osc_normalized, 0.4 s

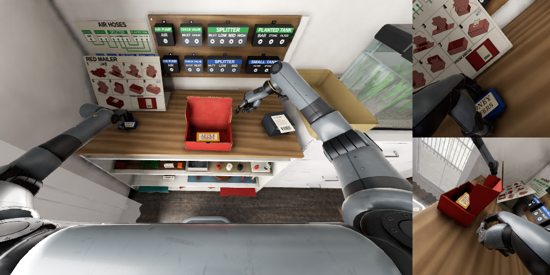R 640 -222 916, 0 0 -100, 9 100 0, 0, tips 35 77 95, 30 110 121, 6 40 65, -13 38 59. L 645 452 816, 1 -1 -100, -100 5 -1, 61, tips 16 -10 123, 27 -80 125, 6 -94 124, -15 -79 121. Base. Head 0 55. Camera 121 -1 1424, 57 0 -82, 0 -100 0

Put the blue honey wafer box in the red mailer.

[0.000, 0.000, 0.000, 0.000, 0.000, 0.000, 1.00, 0.000, 0.000, 0.000, 0.000, 0.000, 0.000, 0.000, 0.000, 0.000, 0.000, 0.000, 0.000, 0.000, 0.004, 0.117, 0.000, 0.000, 0.000, 0.18, 0.000, -0.050, -0.007, -0.007, 0.037, -0.003, 0.000, 0.025, -0.002, -0.001, 0.012, 0.000, 0.000, 0.000, 0.000, 0.000, 0.000]
